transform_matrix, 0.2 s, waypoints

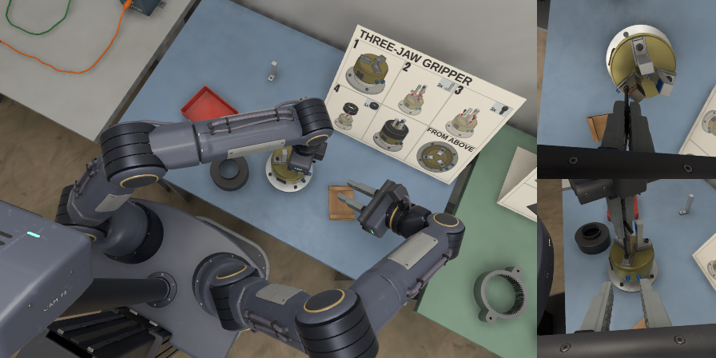R 377 -312 1089, 17 80 -57, 98 -21 0, 28. L 404 -183 1060, 0 0 -100, 98 19 0, 4. Base. Camera 120 -241 1915, 23 12 -96, 46 -89 0
right matrix: 0.120 0.978 0.170 0.377 0.560 -0.209 0.802 -0.312 0.819 -0.001 -0.573 1.089; gripper: 0.028
left matrix: -0.192 0.981 -0.003 0.404 0.981 0.192 -0.004 -0.183 -0.003 -0.004 -1.000 1.060; gripper: 0.004
base: 0.000 0.000 0.000

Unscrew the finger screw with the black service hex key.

right matrix: 0.121 0.978 0.170 0.377 0.560 -0.209 0.801 -0.312 0.819 -0.001 -0.573 1.089
left matrix: -0.203 0.979 0.000 0.403 0.979 0.203 -0.003 -0.183 -0.003 -0.001 -1.000 1.064; gripper: 0.000
